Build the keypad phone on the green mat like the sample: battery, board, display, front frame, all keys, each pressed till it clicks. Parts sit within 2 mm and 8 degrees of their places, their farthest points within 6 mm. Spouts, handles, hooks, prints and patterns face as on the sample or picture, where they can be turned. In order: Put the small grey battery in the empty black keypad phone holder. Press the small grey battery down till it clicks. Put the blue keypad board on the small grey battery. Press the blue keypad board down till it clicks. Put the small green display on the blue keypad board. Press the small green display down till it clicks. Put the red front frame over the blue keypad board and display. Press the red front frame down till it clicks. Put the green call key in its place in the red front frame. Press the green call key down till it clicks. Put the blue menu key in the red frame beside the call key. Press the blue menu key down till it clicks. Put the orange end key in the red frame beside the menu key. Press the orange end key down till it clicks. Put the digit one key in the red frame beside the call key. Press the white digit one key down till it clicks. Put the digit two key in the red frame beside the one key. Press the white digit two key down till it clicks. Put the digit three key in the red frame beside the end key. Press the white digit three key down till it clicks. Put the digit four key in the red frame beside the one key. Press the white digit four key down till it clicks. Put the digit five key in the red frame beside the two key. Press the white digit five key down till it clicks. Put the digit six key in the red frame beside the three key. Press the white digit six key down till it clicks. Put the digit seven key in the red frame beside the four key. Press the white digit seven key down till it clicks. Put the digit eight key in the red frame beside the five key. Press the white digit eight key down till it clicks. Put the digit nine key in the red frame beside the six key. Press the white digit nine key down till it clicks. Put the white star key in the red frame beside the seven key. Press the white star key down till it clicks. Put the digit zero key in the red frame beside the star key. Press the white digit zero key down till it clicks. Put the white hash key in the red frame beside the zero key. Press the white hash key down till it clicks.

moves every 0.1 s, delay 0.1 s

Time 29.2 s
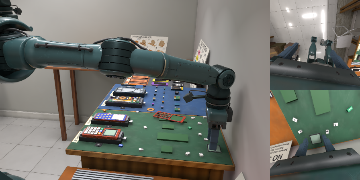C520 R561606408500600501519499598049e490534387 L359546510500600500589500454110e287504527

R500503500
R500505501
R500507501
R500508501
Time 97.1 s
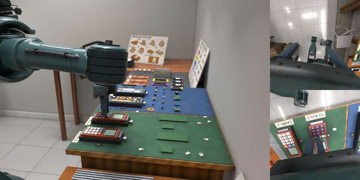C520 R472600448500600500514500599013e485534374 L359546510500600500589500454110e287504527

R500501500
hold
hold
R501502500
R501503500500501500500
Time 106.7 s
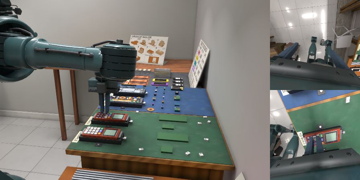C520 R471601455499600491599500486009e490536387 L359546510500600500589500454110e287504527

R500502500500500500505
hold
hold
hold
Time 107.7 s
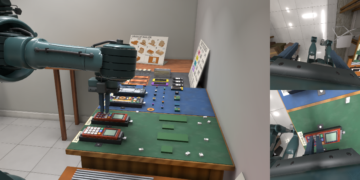C520 R471601455499600491599500486004e490536388 L359546510500600500589500454110e287504527

hold
R500503499
R500505499
R500507498
R501508498
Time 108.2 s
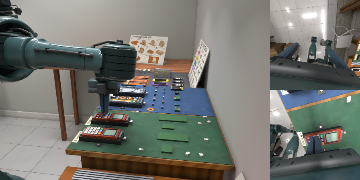C520 R471602455499600491599500486004e490536387 L359546510500600500589500454110e287504527

R501509498
R501510498
hold
hold
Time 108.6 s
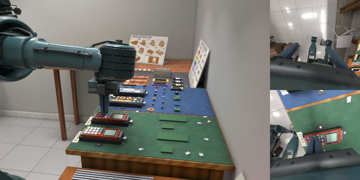C520 R471603455499600492599500486004e490536387 L359546510500600500589500454110e286504527

hold
R500504499
R502498499499501501500
R508492499500504500500
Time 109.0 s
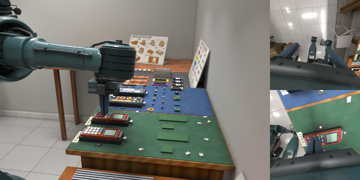C520 R471603455499600492599500486004e490536387 L359546510500600500589500454110e286504527

R517488499500508500515
R529492498501515500500
R542498498503520499500
R552501497504525498500
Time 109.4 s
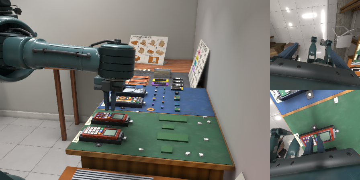C520 R478599455498600493596501473018e489535384 L359546510500600500589500454110e287504527

R557501497505527497500
R560500497506528495500
R561500497507528493500
R562500496507528492500
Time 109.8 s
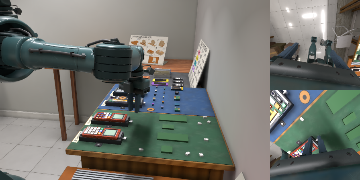C520 R502599454500600501578501438019e488534379 L359546510500600500589500454110e287504527

R563499495506528491500
R563499495505529491500
R561499494504529490500
R560500494503528489500
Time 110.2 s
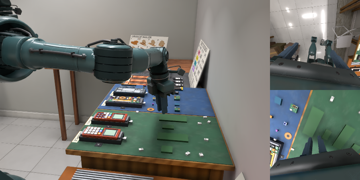C520 R530599452514599507545500411019e488535381 L359546510500600500589500454110e287504527

R558502494502527489500e508502522
R551507494501524491500
R543511495501520493500
R530513497500514495500
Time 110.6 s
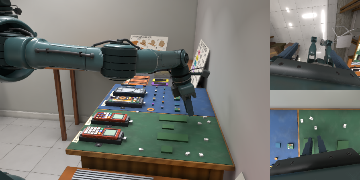C520 R554600449529596502505500400019e491536390 L359546510500600500589500454110e287504527

R518510499500509497500
R507505500500504498500
R502503501
hold
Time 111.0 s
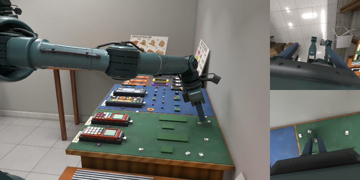C520 R563605448533594497490500401019e492539397 L359546510500600500589500454110e287504527

hold
hold
R500503500
R500505500500499500500
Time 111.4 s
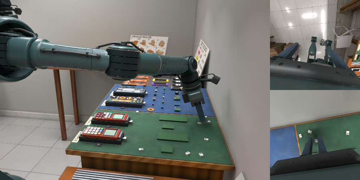C520 R564605448534594497490500400019e492539397 L359546510500600500589500454110e287504527

R499507500
R499508500500499500500
R500507500
R500506500
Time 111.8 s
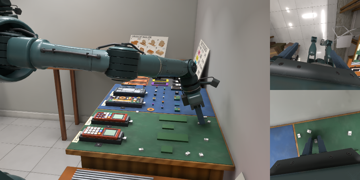C520 R563608448534594497491500400019e492540398 L359546510500600500589500454110e287504527

R500505500
R500504500
hold
hold
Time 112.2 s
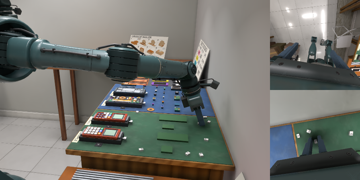C520 R563609448534594498491501400019e492540398 L359546510500600500589500454110e287504527

R500502500
R500501500
R500500500
R500498500
hold
R500498500
R500499500500499500490
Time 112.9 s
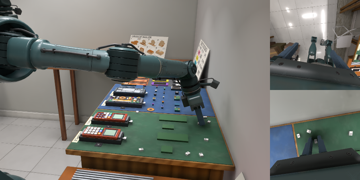C520 R563609448534594498492500400019e492540398 L359546510500600500589500454110e287504527

hold
hold
hold
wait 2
R500494500
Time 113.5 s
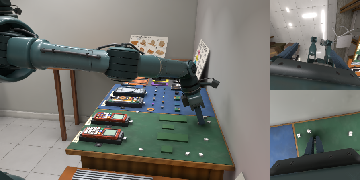C520 R563609448534594498492500400009e492540398 L359546510500600500589500454110e287504527

R498488500
R492480501500497501500
R483475502500492502500
R470481503500485503500
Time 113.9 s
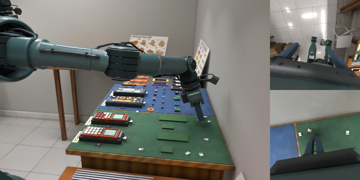C520 R562605448534594498493500400009e492538395 L359546510500600500589500454110e287504527

R458490504500480504500
R448496505499476505500
R442500505499473505500
R441501505499472504500
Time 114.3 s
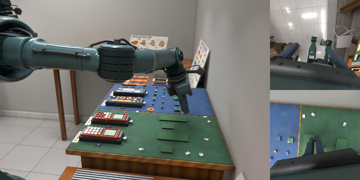C520 R545598449528596507523500403009e489535382 L359546510500600500589500454110e287504527

R439501506499472503500
R438501506500472502500
R439501505500471501500
R439500505501471500500
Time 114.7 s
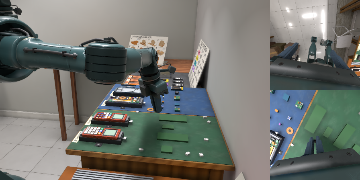C520 R519598451520597515560500420009e484533372 L359546510500600500589500454110e287504527

R438500505502472499500e492498485
R438500505503472499500e492499487
R440500505504472499500e493499489
R447500504504475500500e494499492
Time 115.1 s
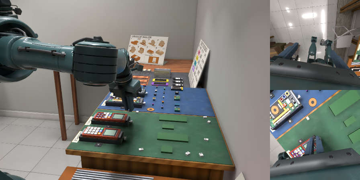C520 R492598453514596525588499453009e480531365 L359546510500600500589500454110e287504527

R456501503504480500500
R469503502503486500500
R481505501502491500500
R492504501
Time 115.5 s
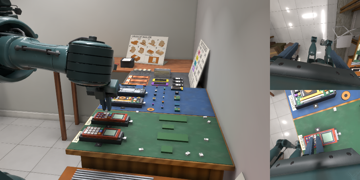C520 R474598454507594533598500480009e478531362 L359546510500600500589500454110e287504527

R498503500
R500502500
hold
hold
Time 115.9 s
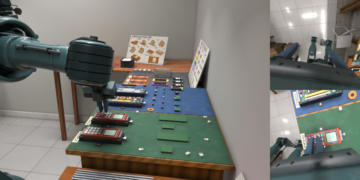C520 R471600454505594534599500486009e479531362 L359546510500600500589500454110e287504527

R501502500
R501504500
R501504500
R501504500
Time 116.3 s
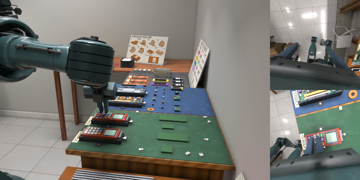C520 R471601454505594534599500486009e479531363 L359546510500600500589500454110e287504527

R500503500
R500502500500500500504
hold
R500501500
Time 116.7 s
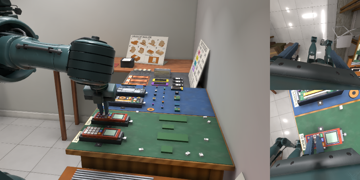C520 R471602454505594534599500486009e479531363 L359546510500600500589500454110e287504527

hold
R500500500
R500498500
R500496500500500500494
hold
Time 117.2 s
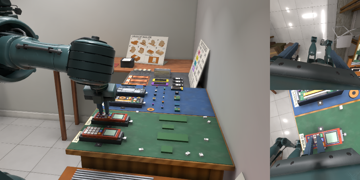C520 R471602454505594534599500486013e479531363 L359546510500600500589500454110e287504527

hold
hold
hold
R500502500
R500505500
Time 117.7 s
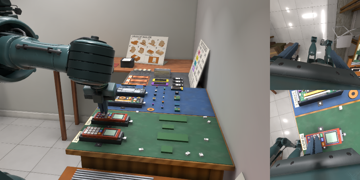C520 R471601454505594534599500486004e479531363 L359546510500600500589500454110e287504527

R500507500
R500508500
R500509500
R500510500
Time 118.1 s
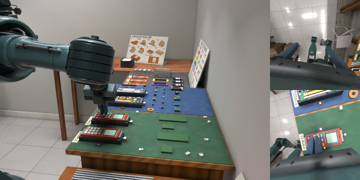C520 R471602454505594535599500486004e479531363 L359546510500600500589500454110e287504527

hold
hold
R500503500
R502497499499499501500
R508492495499499501500
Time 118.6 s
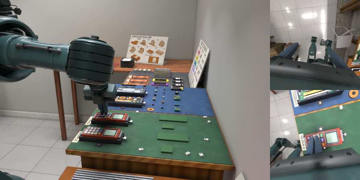C520 R471602454505594535599500486004e479531363 L359546510500600500589500454110e287504527

R515489489498499500515
R527493481496498500500
R538499475495497500500e487498484
R545501470494496501500
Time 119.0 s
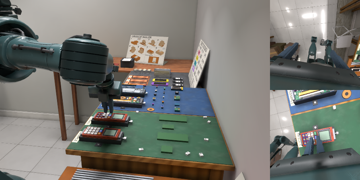C520 R476599451504595532599500487011e476529359 L359546510500600500589500454110e287504527

R548501467494495501500
R550501466494495500500
R550502465493496500500e498501497
R551501464493495500500
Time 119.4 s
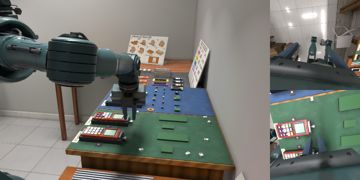C520 R499599436501597523600501494019e472528354 L359546510500600500589500454110e287504527

R550501465493495499500
R550502464493495499500
R550501463493496499500
R551501463493496499500
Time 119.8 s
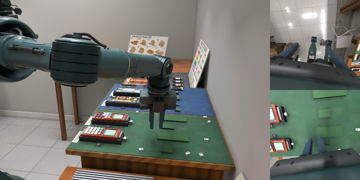C520 R521600420499599513600501501019e474529356 L359546510500600500589500454110e287504527

R550503463493495499500
R544509467494496499500
R538513472494497499500
R527513481496497499500
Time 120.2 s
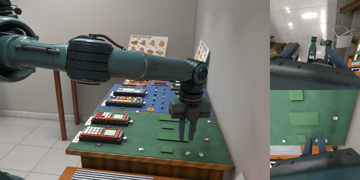C520 R542601405499600505600501507019e479530364 L359546510500600500589500454110e286504527

R516511489497498499500
R508507494
R503503498
R500502501
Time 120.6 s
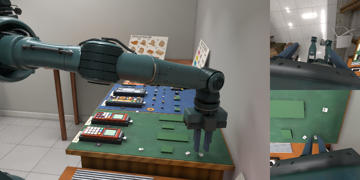C520 R550606399499600500600501510019e483532369 L359546510500600500589500454110e286504527

hold
R500501500
hold
R500500500
hold
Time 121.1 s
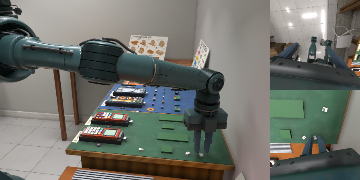C520 R550606399500600500600500510019e483532370 L359546510500600500589500454110e287504527

hold
R500502500
R500504499500499500500
R500506499
R500508499
R500508499
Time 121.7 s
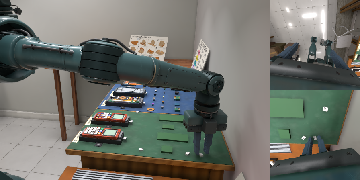C520 R550608399500600500599500511019e483533370 L359546510500600500589500454110e287504527

R500506500
R500504500
R500503500
hold
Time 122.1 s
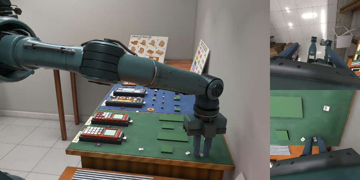C520 R550610398500600500599500511019e484533371 L359546510500600500589500454110e287504527

hold
R500502500500499500500
R500501500
R500499500
R500498500
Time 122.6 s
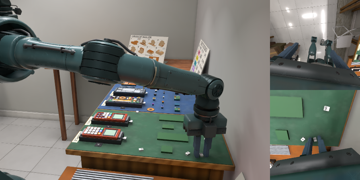C520 R550610398500600500599500511019e484533371 L359546510500600500589500454110e287504527

R500497500
hold
hold
R500500500500500500489
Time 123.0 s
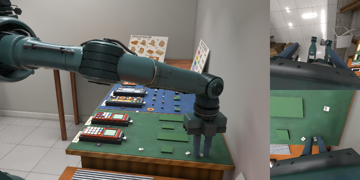C520 R550609398500600500599500512019e483533370 L359546510500600500589500454110e287504527

hold
hold
hold
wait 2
R499493501
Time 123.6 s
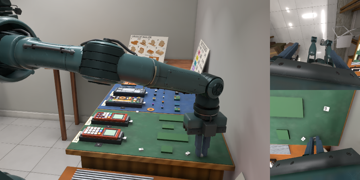C520 R550609398500600500599500512009e483533370 L359546510500600500589500454110e287504527

R497486503
R489479508500501500500
R479475514500502500500e490496482
R467481520500503500500e487497480
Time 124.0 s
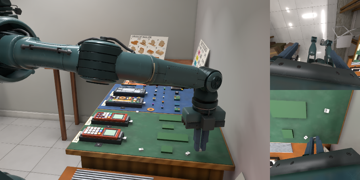C520 R548604400500600500599500511009e482531367 L359546510500600500589500454110e287504527

R458490527500504500500e487496482
R452497531500505501500e489495486
R449499533501505501500e492497490
R449500532501504501500e494498493
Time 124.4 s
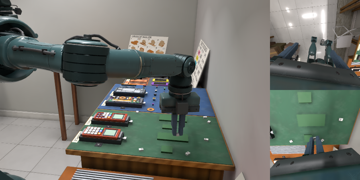C520 R531598411500600500600500505009e476530360 L359546510500600500589500454110e287504527

R449501532500505501500e497499496
R448501533500505501500
R448500534500505501500
R449500533500505501500
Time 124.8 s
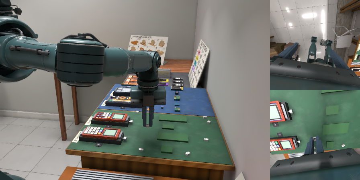C520 R508598425500600500600500498009e475529358 L359546510500600500589500454110e287504527

R449500532501505501500
R450500532501504501500
R452500531500504501500
R459501526500504500500
